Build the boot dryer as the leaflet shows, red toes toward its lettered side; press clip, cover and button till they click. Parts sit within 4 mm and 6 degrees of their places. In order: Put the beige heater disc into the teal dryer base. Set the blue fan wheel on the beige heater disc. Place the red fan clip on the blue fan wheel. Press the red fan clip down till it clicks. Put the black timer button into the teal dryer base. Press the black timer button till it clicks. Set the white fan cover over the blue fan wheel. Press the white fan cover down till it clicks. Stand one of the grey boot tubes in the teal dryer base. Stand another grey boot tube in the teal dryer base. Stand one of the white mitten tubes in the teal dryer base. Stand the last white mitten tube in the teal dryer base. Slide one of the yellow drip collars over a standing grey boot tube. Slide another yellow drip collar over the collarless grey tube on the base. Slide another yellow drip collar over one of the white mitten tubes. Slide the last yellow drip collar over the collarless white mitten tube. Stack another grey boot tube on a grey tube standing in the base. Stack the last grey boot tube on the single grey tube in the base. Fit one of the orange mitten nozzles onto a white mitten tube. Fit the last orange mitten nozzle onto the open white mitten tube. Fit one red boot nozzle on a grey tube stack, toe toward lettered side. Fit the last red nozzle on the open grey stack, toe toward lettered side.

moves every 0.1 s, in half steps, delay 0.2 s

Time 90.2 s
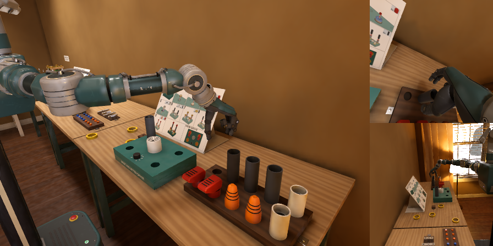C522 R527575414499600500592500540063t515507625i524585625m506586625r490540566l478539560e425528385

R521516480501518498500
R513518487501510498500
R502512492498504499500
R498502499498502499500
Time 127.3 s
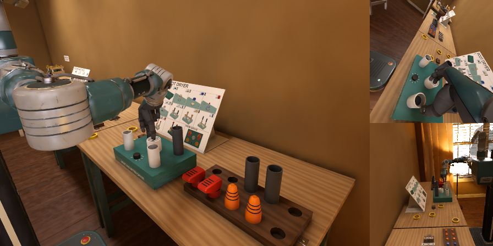C522 R464575428502600497453504588069t515504625i524588626m507588626r490541561l478540555e449524333

R432508583496494507500r500500502e557514571
R433512584498494508500r500500501l500500501e555510578
R437512585498492508500
R439512586498494508500
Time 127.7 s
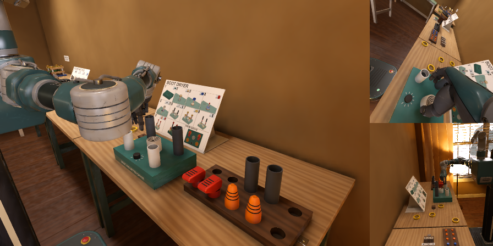C522 R450575446496600493449504586070t515504625i524589626m507589626r490540565l478539559e461528347

R444510591498494506500
R449510593498494506500
R455510595498494508500e527510613
R459512596498494506500e518508615
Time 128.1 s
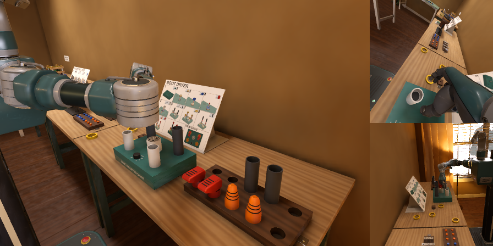C522 R437578465491599490444503583070t515504625i524589626m507589626r490540566l478539559e472531369

R462510599498494506500
R466510600498494506500
R472510600498494506500
R476510602498494506500
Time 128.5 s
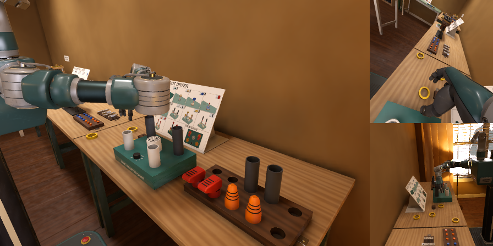C522 R429580486487598487440502580070t515504625i524589626m507589626r490540566l478539559e476534394

R478510602498496506500
R480510603498496506500e469508604
R482512603498494506500
R482516603499494504500
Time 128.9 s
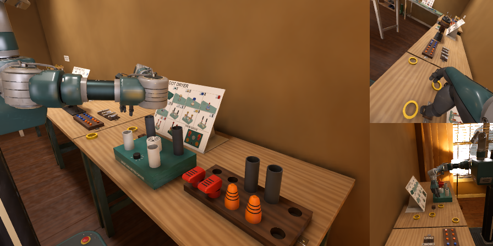C522 R424583509483597484437501577070t515504625i524589626m507589626r490540566l478539559e473538418

R482530597499496504500
R484544589499496504500
R488564565
R493578542499498502500
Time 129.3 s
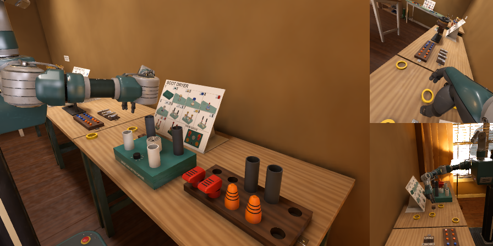C522 R420589533479596481433500574070t515504625i524589626m507589626r490540566l478539559e459542445

R498576518e467534525
R498566506e480526510
R498550499
R499536497
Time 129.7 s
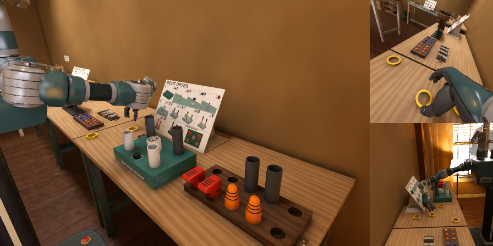C522 R419605538478595480432500574070t515504625i524589626m507589626r490540566l478539559e451549452

R498518499
hold
hold
hold
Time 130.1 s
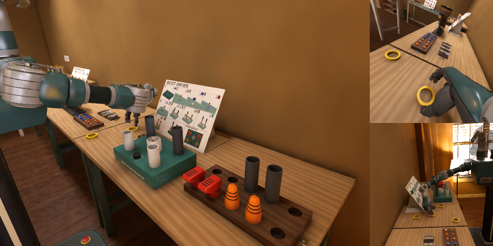C522 R419610538478596480432500574070t515504625i524589626m507589626r490540566l478539559e450552452

R499518497
R497536497
R494540498
R496532499
R498518499
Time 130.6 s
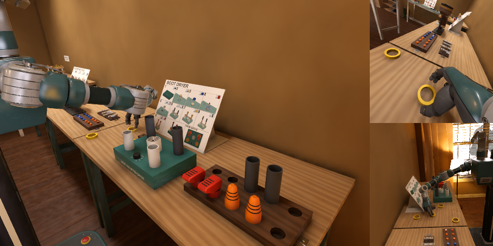C522 R419615538478596480432500574070t515504625i524589626m507589626r490540566l478539559e448555452

hold
R498500499
hold
hold
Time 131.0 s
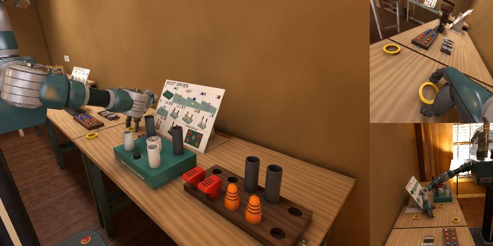C522 R419619538478596480432500574070t515504625i524589626m507589626r490540566l478539559e447556452

hold
hold
R499500497
Rm500500499
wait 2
R498498499t500504500i500496500m500495501
hold
Rt500504500i500496500m500495500
